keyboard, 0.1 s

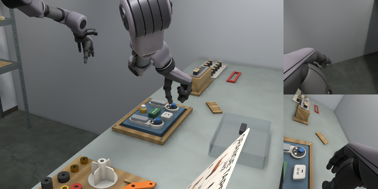R 126 437 970, -1 100 1, 88 0 47, 27, tips 15 27 124, 22 68 125, 5 69 125, -11 41 66, -27 38 60. L -262 435 1457, 0 100 0, -7 0 -100, 96, tips 15 12 123, 26 -105 124, 5 -106 125, -16 -106 122, -40 -102 103. Base. Camera 569, 1 40 92, 100 -1 0

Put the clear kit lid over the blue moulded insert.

R> d24 s9 e6
